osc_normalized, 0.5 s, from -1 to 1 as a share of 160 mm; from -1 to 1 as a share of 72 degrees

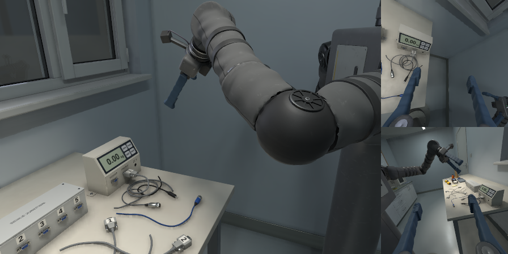R 356 -243 1091, 32 94 -10, 94 -33 -3, 124. L 570 14 1144, 41 -60 -68, -38 -80 47, 124. Camera 436 782 1290, 13 -94 -33, -99 -13 -3

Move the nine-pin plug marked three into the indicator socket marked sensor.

[0.000, 0.000, 0.000, 0.000, 0.000, 0.000, -1.00, 0.447, -0.111, -0.859, 0.170, -0.006, 0.055, -1.00]
